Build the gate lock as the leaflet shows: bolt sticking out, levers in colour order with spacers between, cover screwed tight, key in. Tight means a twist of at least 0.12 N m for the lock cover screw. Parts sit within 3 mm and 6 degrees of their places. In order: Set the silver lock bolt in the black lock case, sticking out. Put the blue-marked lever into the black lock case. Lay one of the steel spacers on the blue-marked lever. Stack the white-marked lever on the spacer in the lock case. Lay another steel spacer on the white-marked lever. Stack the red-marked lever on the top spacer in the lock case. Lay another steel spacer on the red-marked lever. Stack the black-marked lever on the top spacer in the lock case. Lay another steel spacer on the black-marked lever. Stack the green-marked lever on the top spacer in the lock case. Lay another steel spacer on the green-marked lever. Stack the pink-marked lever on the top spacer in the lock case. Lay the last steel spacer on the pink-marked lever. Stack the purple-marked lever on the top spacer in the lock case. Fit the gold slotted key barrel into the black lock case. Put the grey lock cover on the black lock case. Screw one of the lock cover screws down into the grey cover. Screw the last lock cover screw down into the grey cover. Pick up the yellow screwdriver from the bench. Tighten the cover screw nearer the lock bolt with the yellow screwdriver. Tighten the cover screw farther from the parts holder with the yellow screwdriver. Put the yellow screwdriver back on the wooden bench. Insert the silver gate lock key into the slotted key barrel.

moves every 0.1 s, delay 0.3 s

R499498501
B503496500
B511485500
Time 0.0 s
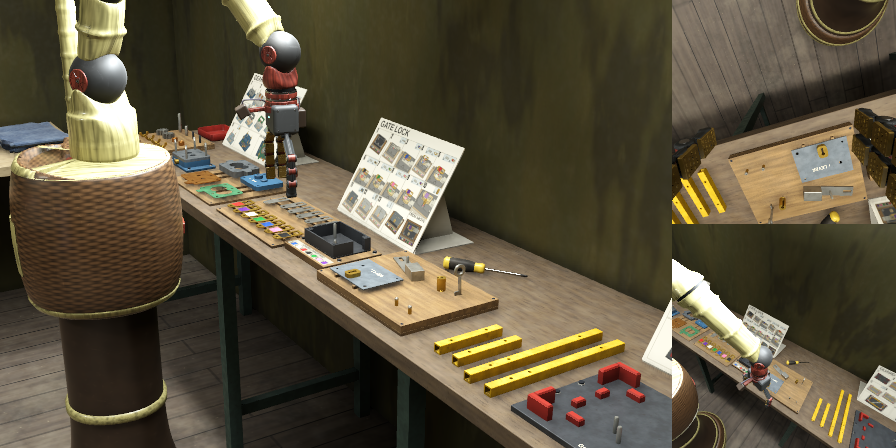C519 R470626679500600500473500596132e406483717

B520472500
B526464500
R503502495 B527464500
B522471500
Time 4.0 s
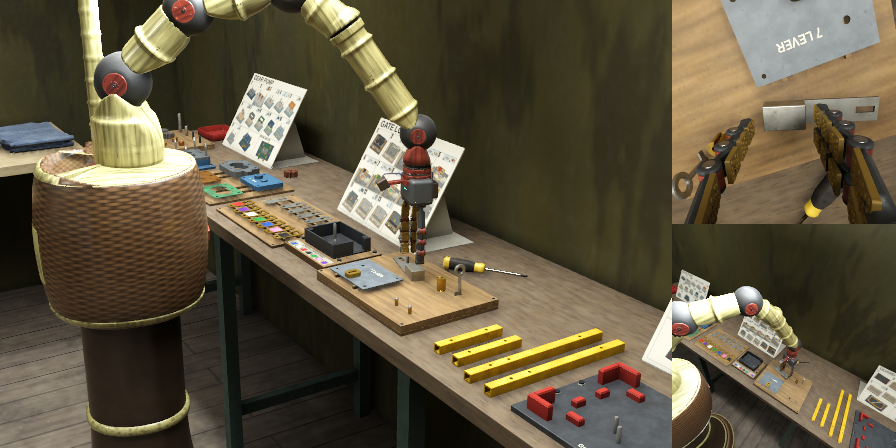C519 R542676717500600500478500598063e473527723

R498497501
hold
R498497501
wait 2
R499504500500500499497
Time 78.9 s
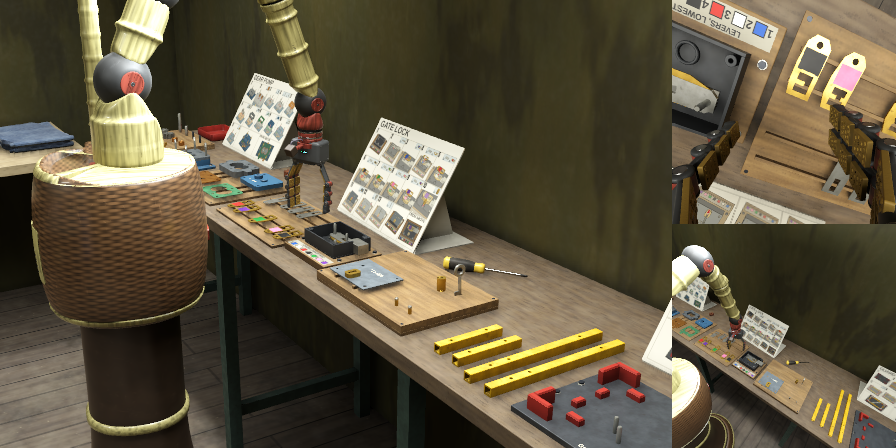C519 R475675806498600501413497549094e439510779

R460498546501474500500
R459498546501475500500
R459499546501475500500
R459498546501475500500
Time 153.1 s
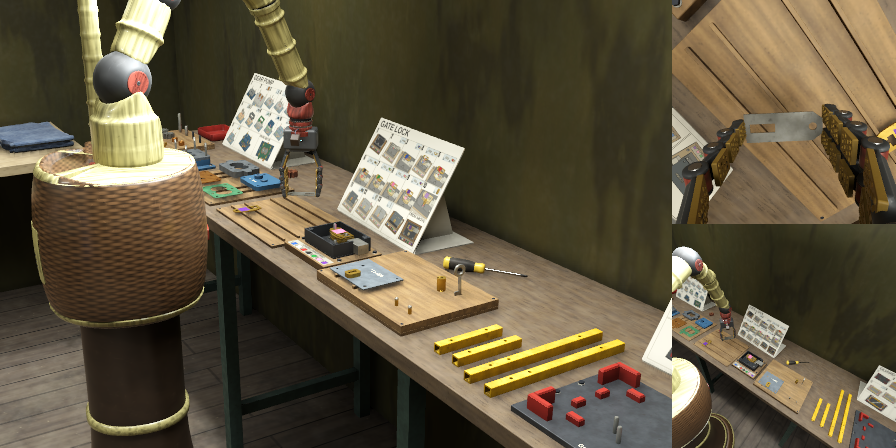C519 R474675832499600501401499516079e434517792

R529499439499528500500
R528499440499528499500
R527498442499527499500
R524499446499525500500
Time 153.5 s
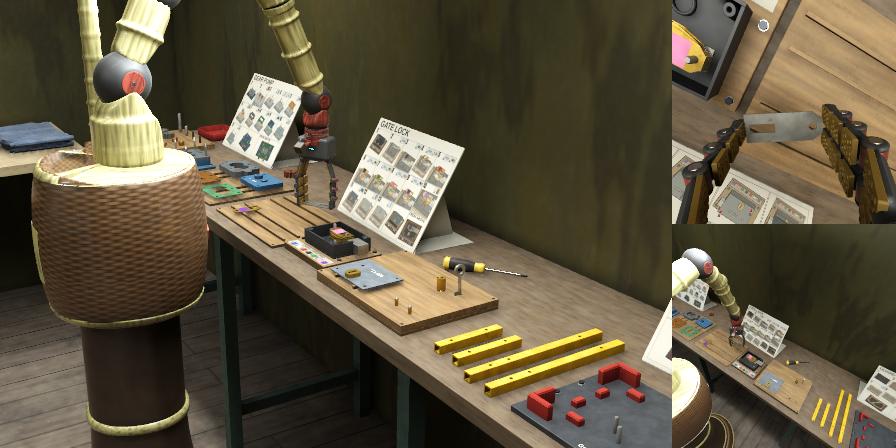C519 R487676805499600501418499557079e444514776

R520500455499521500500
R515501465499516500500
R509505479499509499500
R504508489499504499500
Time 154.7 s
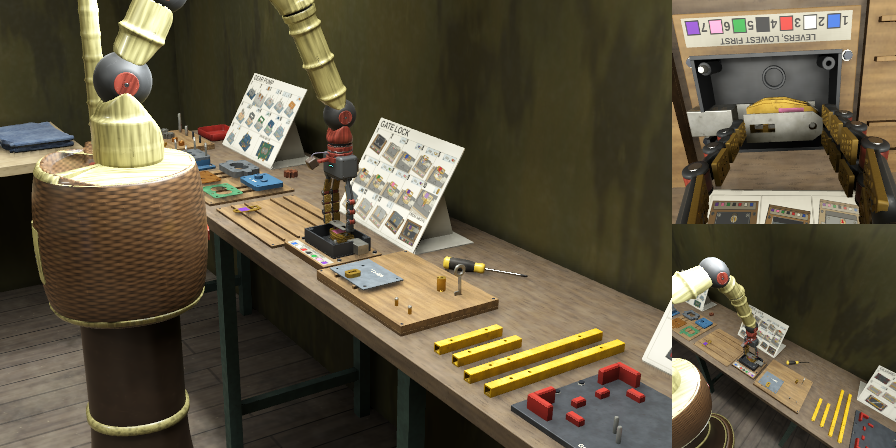C519 R499679778500600500450500586079e454516760

R499503499
R499504498
R499504498501501500510
R499503499501501500505
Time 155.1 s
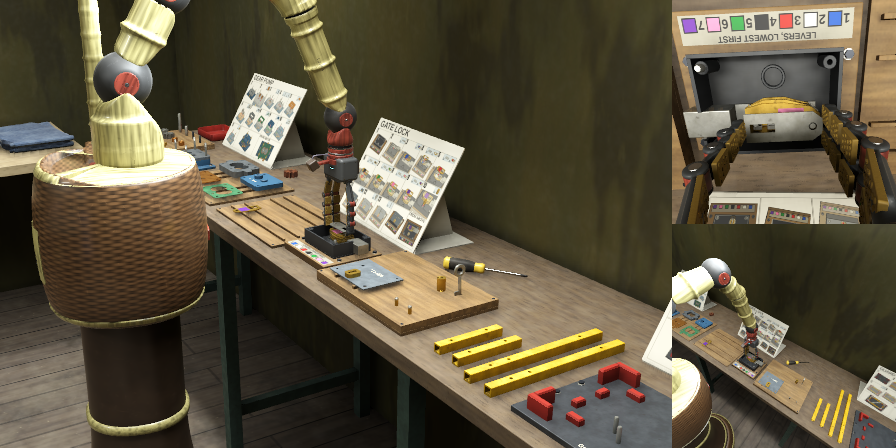C519 R500681778500600500450500586079e455517761

R499500499500500500500
R499499499
hold
hold
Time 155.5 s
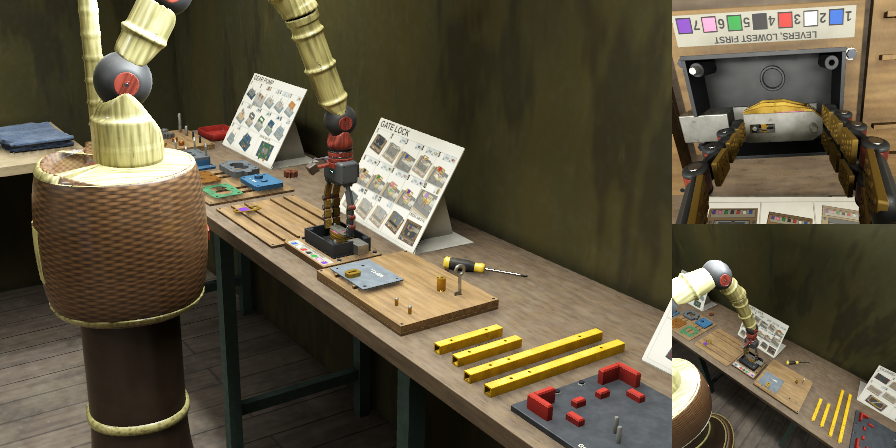C519 R499682778500600500450500587080e456518761

hold
hold
R499492499
R499486500500500500509
R495481504500497500500
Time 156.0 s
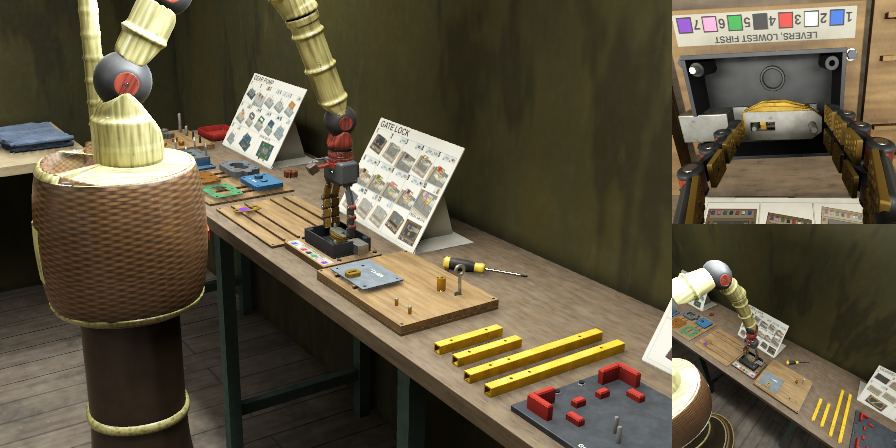C519 R499682778500600500450500587084e456519761

R489482509500494500500
R481486519500488500500
R473493528500482500500
R464497537500477500500
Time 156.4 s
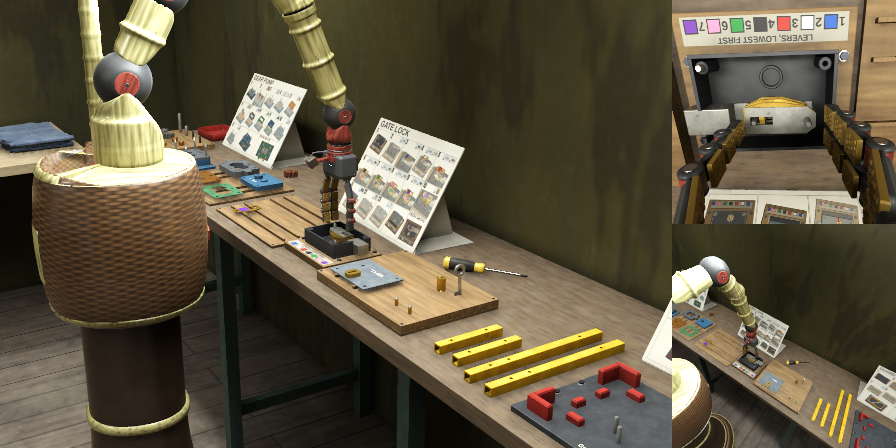C519 R498676780500600500447500585084e452514761

R460498542501474500500
R458498544501473501500
R457499543501472501500
R457499543500472501500
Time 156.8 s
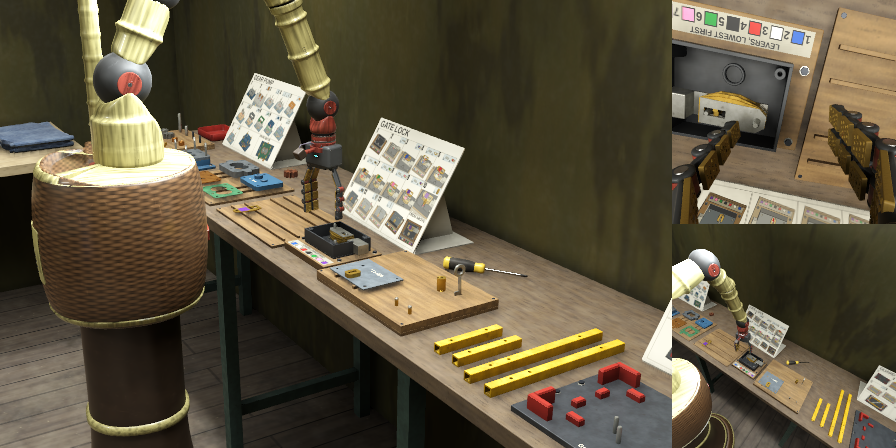C519 R487675792501600500427501569093e447512768

R457499544501472500500
R458498545501472500500
R457498544501472501500
R457498545501472501500
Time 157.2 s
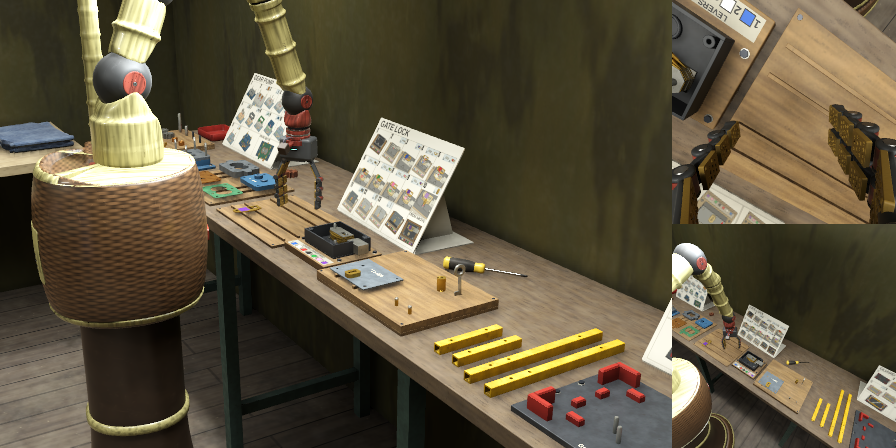C519 R468675812501600499405501531093e434510782

R457498545501473501500
R458498545501473501500
R459498544501473501500
R462501539501475501500
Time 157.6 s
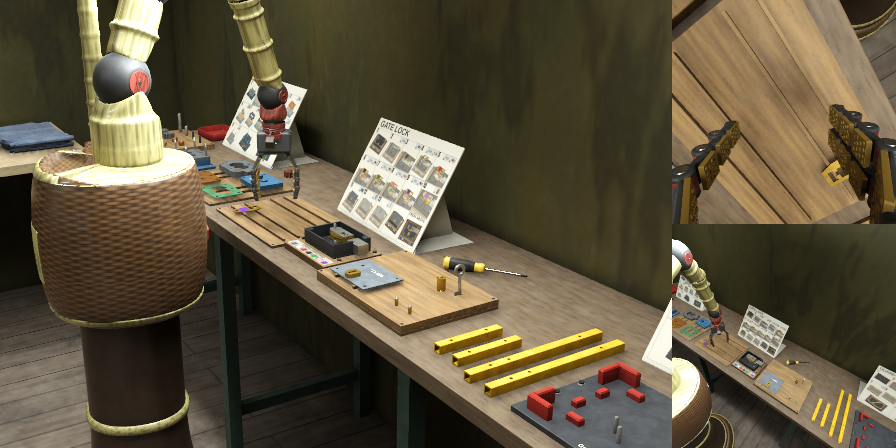C519 R451675830501600499400501492093e423511793

R467505533501478501500
R476515524501484501500
R484524516501490501500
R492525508501495501500
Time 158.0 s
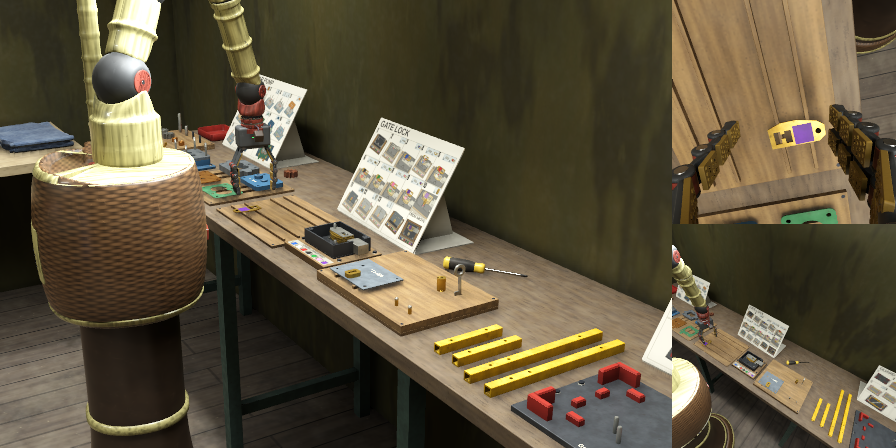C519 R435676847500600499409500459093e413513803

R497519503501498500500
R499510499
hold
hold
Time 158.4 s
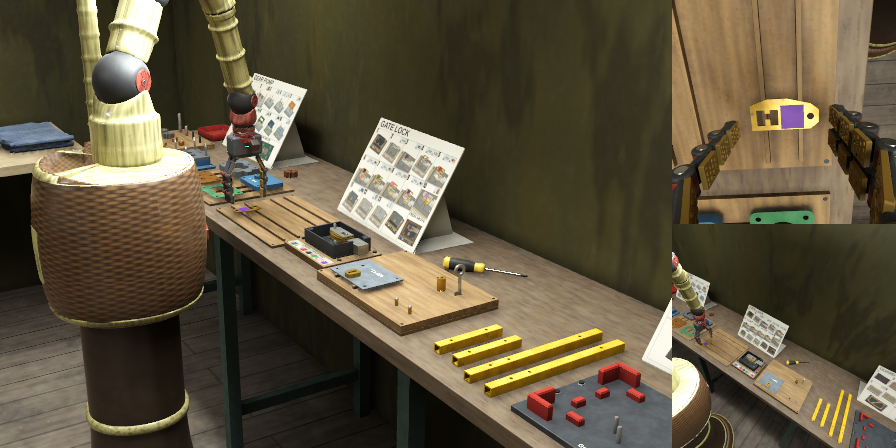C519 R431685852500600500414499450093e412520808

hold
hold
R500504499
R499509499
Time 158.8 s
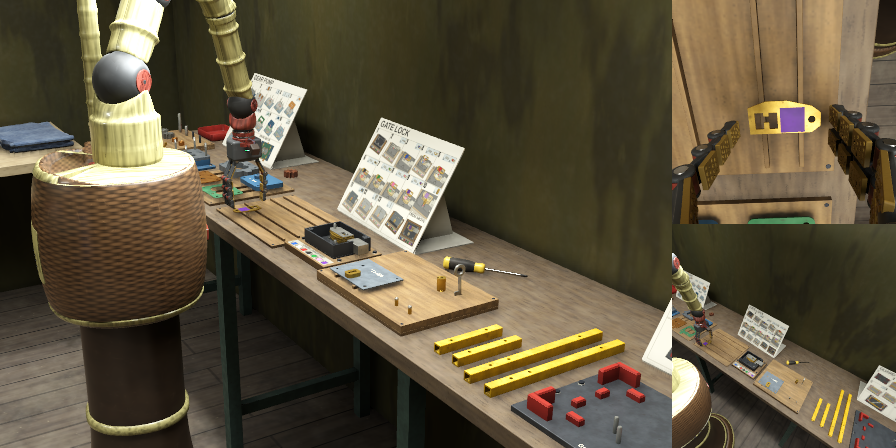C519 R431686852500600500414500450093e412522809

R499512498
R499510498
R499505498
R499500499
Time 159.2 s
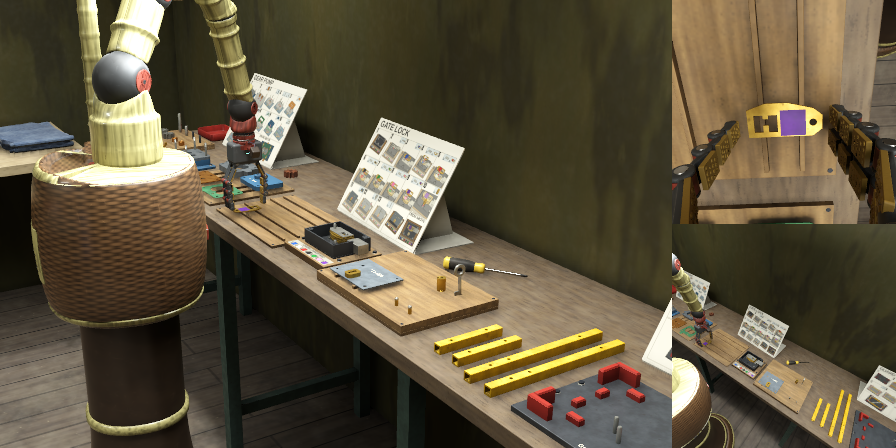C519 R431690852500600500414500450093e413525811

hold
R499498499500500500477
hold
R500499499
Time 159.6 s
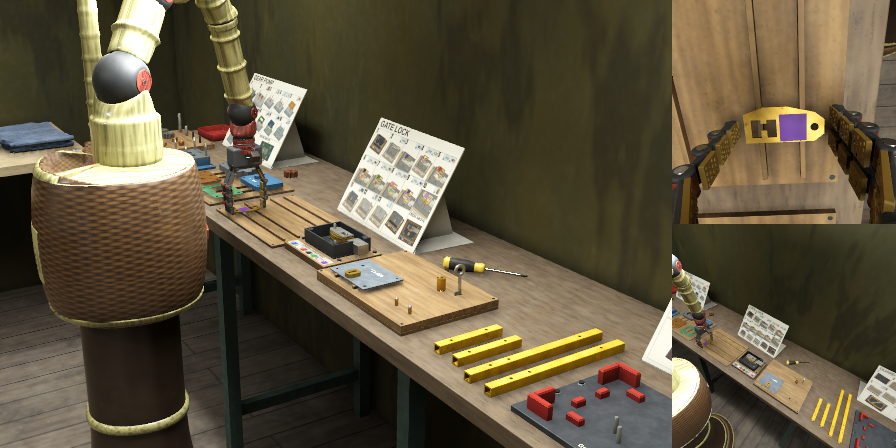C519 R431692851500600500414500450093e413526812

R500499499
hold
hold
hold
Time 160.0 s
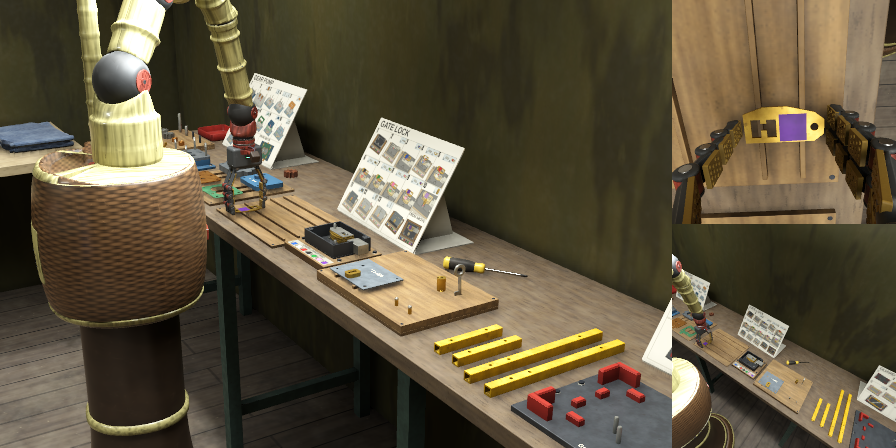C519 R431692851500600500414500450082e413527812

hold
hold
hold
R499488499
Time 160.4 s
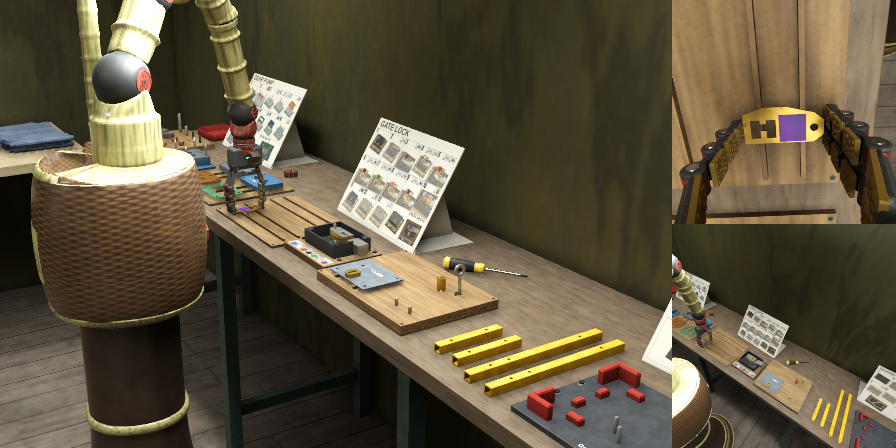C519 R431692851500600500414500450081e413527812

R499477499
R500465498
R501462495500502500500
R508467489500506500500
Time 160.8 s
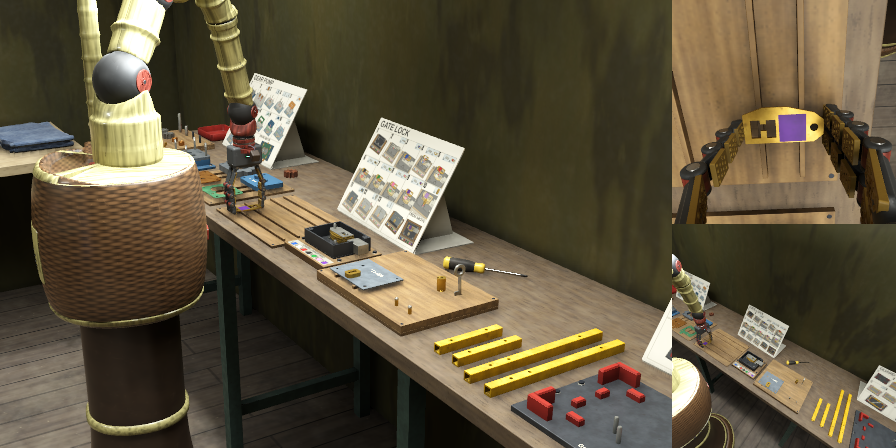C519 R431690852500600500414500450081e413526811

R516477481500511500500
R526489470499517501500
R535495463500522500500
R540499455499526500500
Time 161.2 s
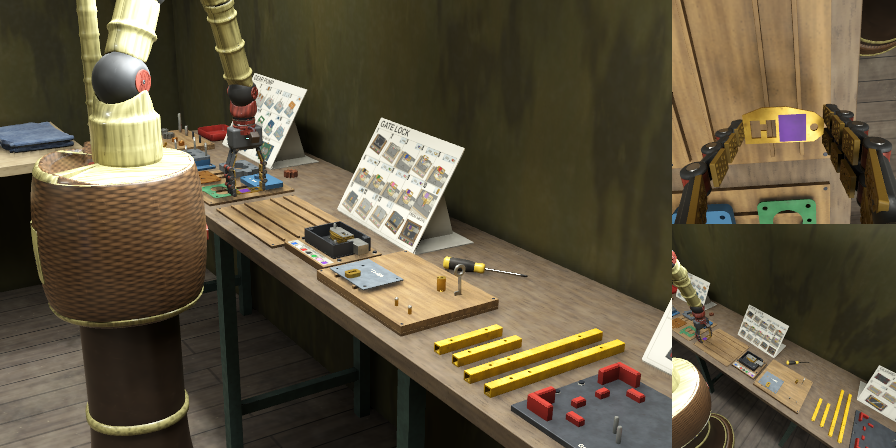C519 R434676848500600501410500457081e412513803

R541499452500528499500
R542499451499529499500
R542499451499528499500
R543498453499528500500
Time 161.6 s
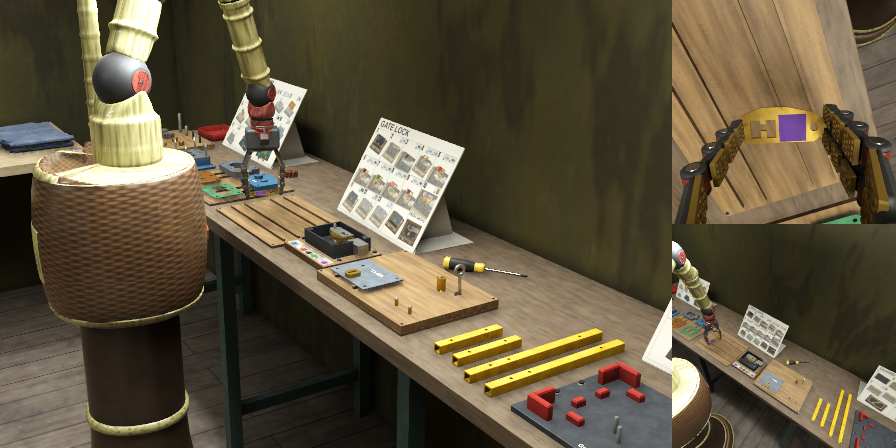C519 R450675832499600501401499490081e423511793

R543499452499529500500
R543499452499529499500
R543499451499529499500
R543499451499529499500
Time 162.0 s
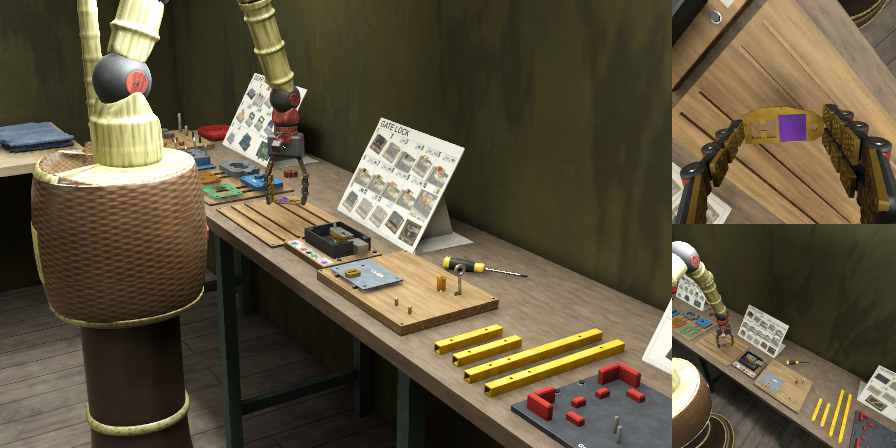C519 R467675813499600501405499530081e434511782

R542499452499528499500
R541499455499527499500
R538499458499525499500
R531499465499520499500
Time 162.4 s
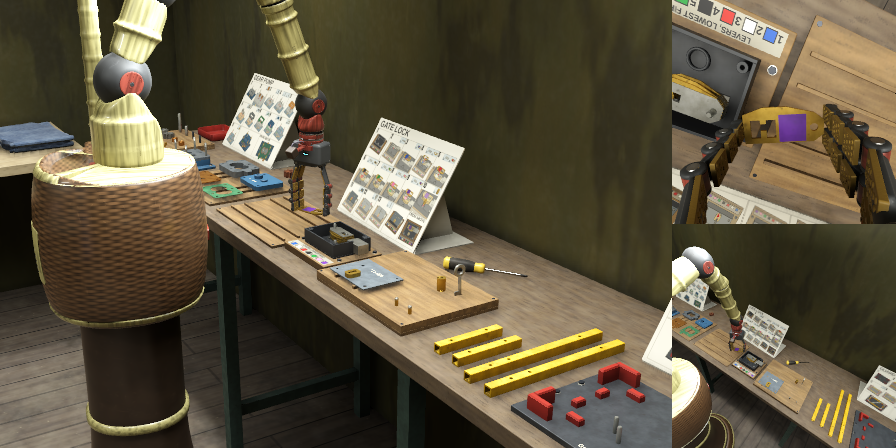C519 R482676796499600501421499561081e442511773

R523500474499515499500
R513505484499510499500
R506508492500505500500
R502506497
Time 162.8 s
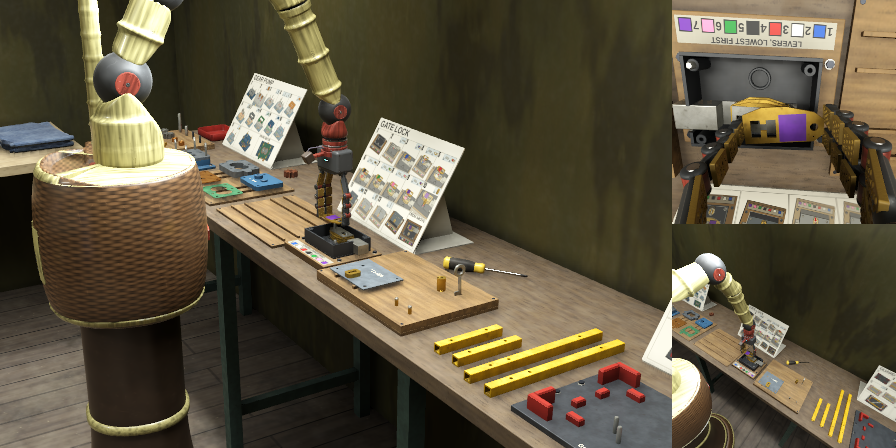C519 R498676779499600500446499584081e452514761

hold
R500499499500500499500
hold
hold
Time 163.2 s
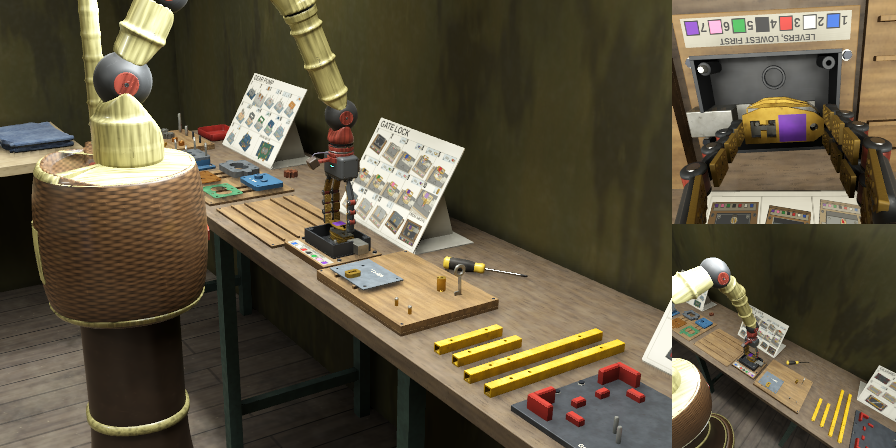C519 R500679778499600500450499587081e454516760

R499498499
R499499499
R498501499
R498503499
R499503499
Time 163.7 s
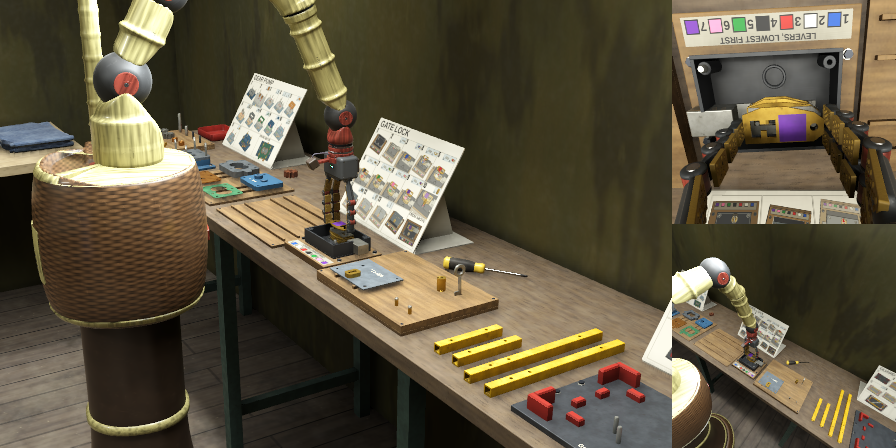C519 R500679778500600500450500587081e454516760

R500503499
R499504499
R499503499500500500510
R499501499500500500505
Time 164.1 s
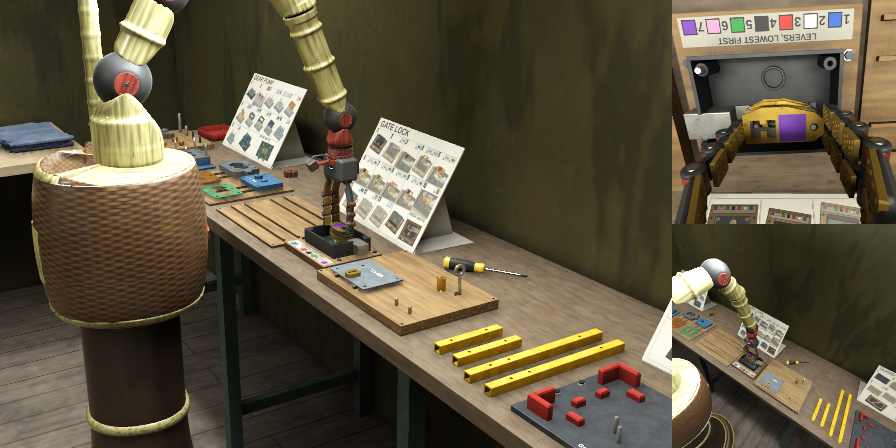C519 R499680778500600500450500587081e455518760

hold
hold
hold
hold
